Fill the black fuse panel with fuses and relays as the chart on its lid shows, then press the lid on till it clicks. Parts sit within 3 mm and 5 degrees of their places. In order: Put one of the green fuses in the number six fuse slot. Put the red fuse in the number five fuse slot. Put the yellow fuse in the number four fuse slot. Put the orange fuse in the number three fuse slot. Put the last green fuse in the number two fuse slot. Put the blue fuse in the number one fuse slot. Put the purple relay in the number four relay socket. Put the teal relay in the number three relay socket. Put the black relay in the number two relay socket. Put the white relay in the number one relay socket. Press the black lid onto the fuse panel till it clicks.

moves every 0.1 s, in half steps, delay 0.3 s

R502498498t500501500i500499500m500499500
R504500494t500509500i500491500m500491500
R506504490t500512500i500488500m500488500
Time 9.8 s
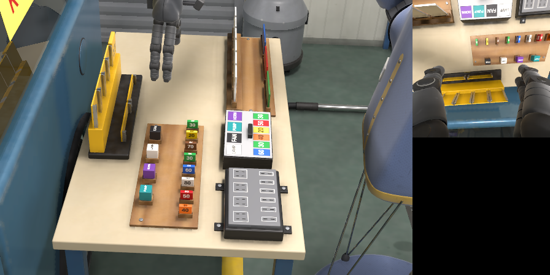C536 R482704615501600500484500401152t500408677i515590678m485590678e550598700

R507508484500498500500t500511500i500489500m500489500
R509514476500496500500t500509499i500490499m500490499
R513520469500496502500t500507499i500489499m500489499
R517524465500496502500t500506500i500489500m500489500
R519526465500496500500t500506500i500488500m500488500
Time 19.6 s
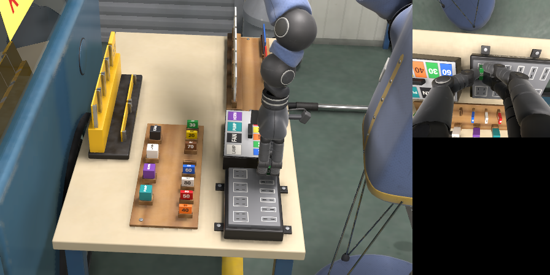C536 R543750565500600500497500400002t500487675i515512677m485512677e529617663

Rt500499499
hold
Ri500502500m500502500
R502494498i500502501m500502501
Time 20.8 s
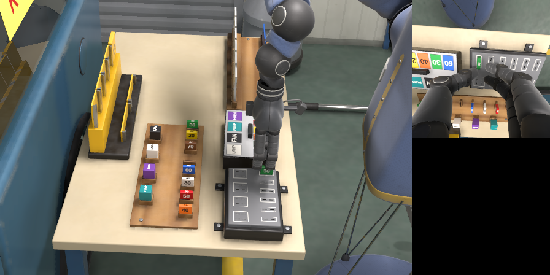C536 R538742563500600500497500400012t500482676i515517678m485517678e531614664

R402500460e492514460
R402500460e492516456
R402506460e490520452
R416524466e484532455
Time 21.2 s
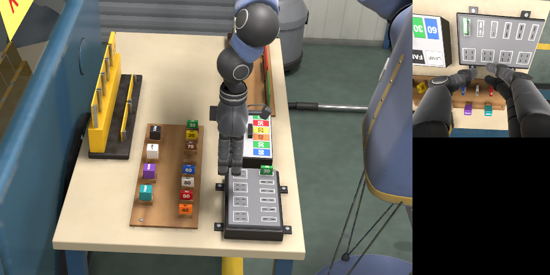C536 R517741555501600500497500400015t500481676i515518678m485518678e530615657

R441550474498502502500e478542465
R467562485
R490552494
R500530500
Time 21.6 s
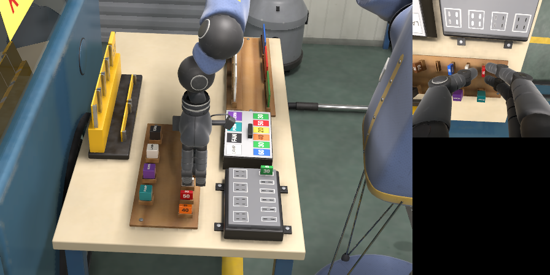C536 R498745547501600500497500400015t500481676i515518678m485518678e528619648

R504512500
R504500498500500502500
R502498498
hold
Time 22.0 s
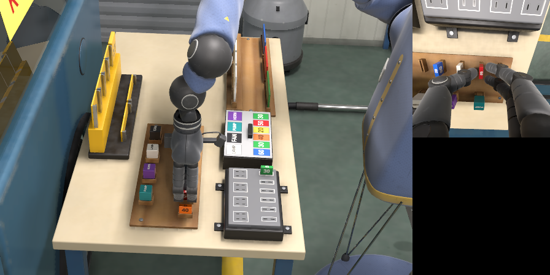C536 R495754546501600500496500400015t500481676i515518678m485518678e525626645

Rt500504500i500495500m500495500
hold
hold
Rt500504500i500495500m500495500
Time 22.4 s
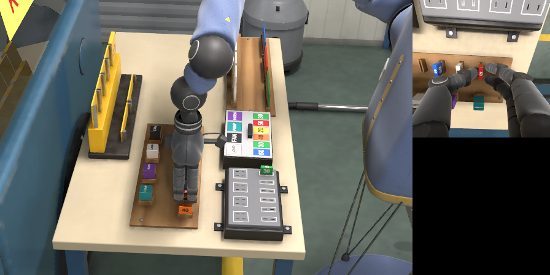C536 R496754546500600500496500400015t500481676i515518678m485518678e525626644

R502498500t500499500i500495500m500495500
Rt500501500i500499500m500499500
Rt500513495i500491496m500491496
Rt500526487i500483491m500483491
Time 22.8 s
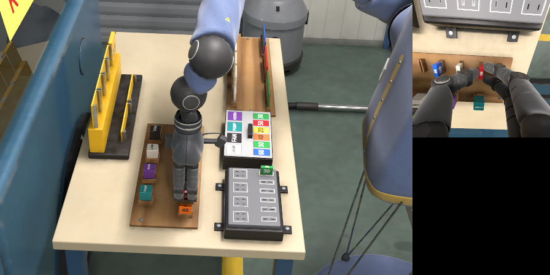C536 R496754546500600500496500400006t500484677i515513678m485513678e525626644

Rt500533481i500475487m500475487
hold
R502490500t500532481i500475487m500474487
R502474500t500531482
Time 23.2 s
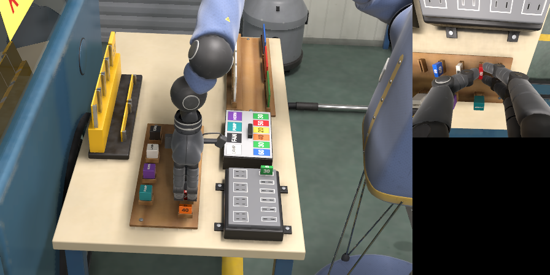C536 R496754546500600500496500400003t500486676i515511678m485512678e525626645

R508450502
R516426503e524456509
R540422508
R573440513
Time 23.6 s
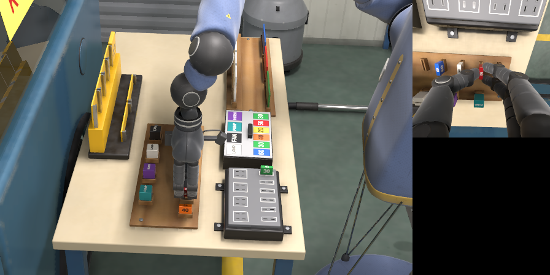C536 R496751546500600500496500400002t500487675i515511677m485511678e525625645

R595468520
R605486522e507484534
R609496523e507486528
R611500521e505492524
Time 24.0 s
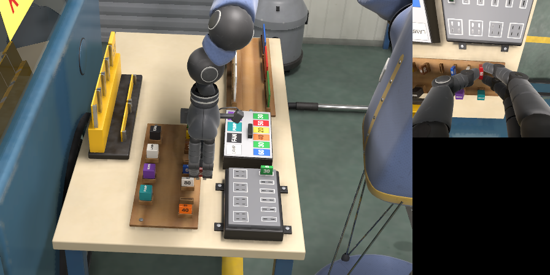C536 R506738548499600500496500400002t500487675i515511677m485511678e530616650

R611506521e501498520
R607514521e497504514
R585526516
R548540508
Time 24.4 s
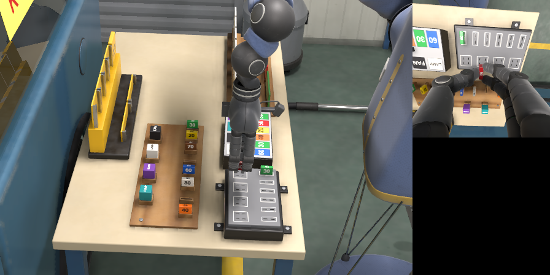C536 R529737553499600500496500400002t500487675i515511677m485511678e532612656

R518536501
R506520498
hold
hold
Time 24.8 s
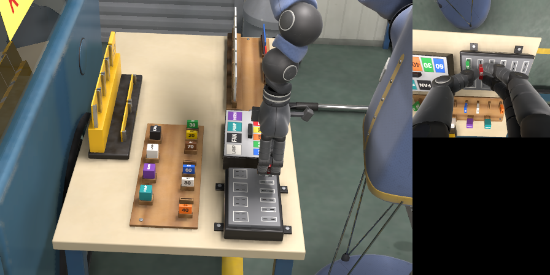C536 R543743556499600500496500400002t500487675i515511677m485511678e531614657

hold
R500502500
R498504502
R500508500
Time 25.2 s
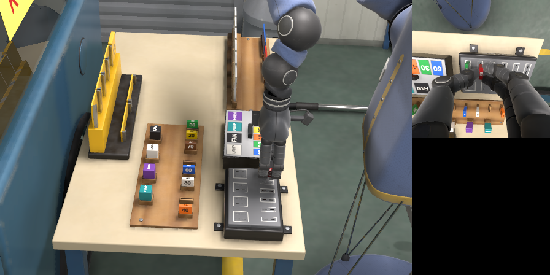C536 R543745556500600500496500400002t500487675i515511677m485511678e530615656

R502510500
R502514500
R502514500
R502518500
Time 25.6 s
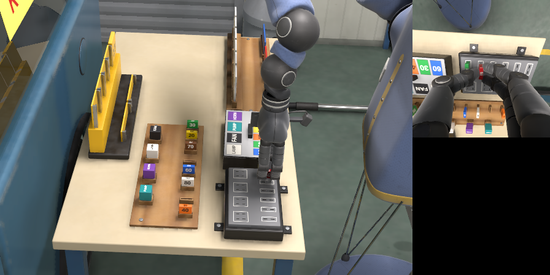C536 R543746557500600500496500400002t500487675i515511677m485511678e529616656

R500524500
R500526500e494512492
R502528500
R502524500
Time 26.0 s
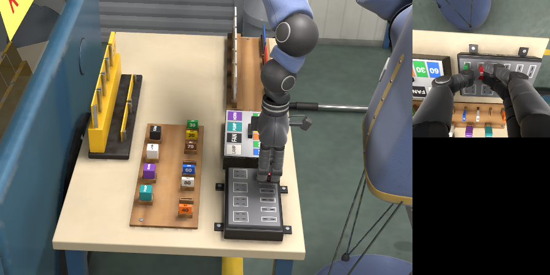C536 R543749557500600500496500400002t500487675i515511677m485511677e528618656

R502520500
R502508498
R502496498
R502496500
R502496500
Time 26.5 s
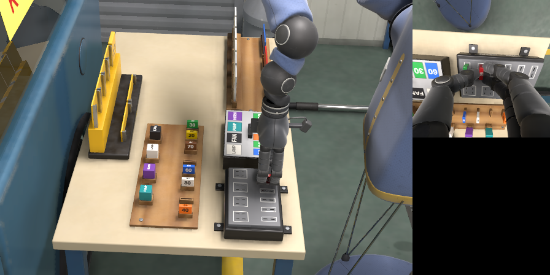C536 R543750557500600499496499400002t500487675i515511677m485511677e528618655

hold
hold
Rt500517492i500487494m500487494
Rt500500499i500499500m500499500
